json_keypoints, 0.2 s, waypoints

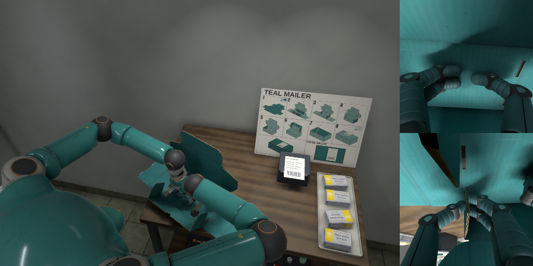R 505 -98 835, 44 1 -90, -2 100 0, 0, tips 0 -8 144, 12 8 148, -12 5 145. L 462 35 799, 5 -1 -100, -1 100 -1, 13, tips 0 15 126, 12 -15 127, -12 -15 128. Base. Camera -24 -545 1791, 55 52 -65, 66 -75 -6
{"right": {"points": [452.3, -99.2, 943.2, 504.9, -107.8, 835.2, 504.5, -87.8, 835.3], "thumb": [0.0, -7.7, 143.7], "index": [11.5, 7.9, 147.7], "middle": [-11.5, 5.2, 145.3]}, "left": {"points": [456.2, 36.7, 918.7, 461.8, 52.0, 798.7, 462.0, 18.9, 799.1], "thumb": [0.0, 15.2, 126.1], "index": [11.5, -14.5, 127.0], "middle": [-11.5, -15.3, 128.1]}, "base": [0.0, 0.0, 0.000]}

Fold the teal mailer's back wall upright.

{"right": {"points": [455.5, -100.3, 936.4, 505.8, -109.6, 827.4, 505.4, -89.6, 827.3], "thumb": [0.0, 6.3, 137.7], "index": [11.5, -8.6, 139.0], "middle": [-11.5, -6.3, 140.0]}, "left": {"points": [457.0, 38.6, 910.5, 461.9, 57.6, 790.6, 462.4, 19.3, 790.6], "thumb": [0.0, 18.8, 129.1], "index": [11.5, -17.1, 130.6], "middle": [-11.5, -17.0, 130.6]}, "base": [0.1, 0.4, 0.000]}
